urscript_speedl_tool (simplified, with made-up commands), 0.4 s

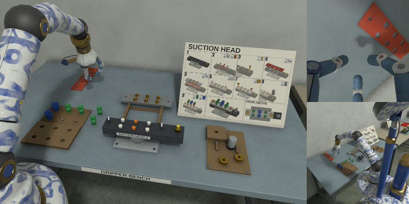R -275 557 964, 1 95 30, 6 -30 95, 39, tips 0 -28 146, 24 14 146, -24 14 146. Base. Camera 1494, 1 59 81, 100 -1 0

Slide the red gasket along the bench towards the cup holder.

speedl(in_tool([0.113, 0.117, 0.109, -0.17, 0.01, -0.08]), a=5)
rq_move(184)
set_thumb([0.000, 0.000, 0.000])
set_index([0.000, 0.000, 0.000])
set_middle([0.000, 0.000, 0.000])
set_base([0.000, 0.000, 0.000])
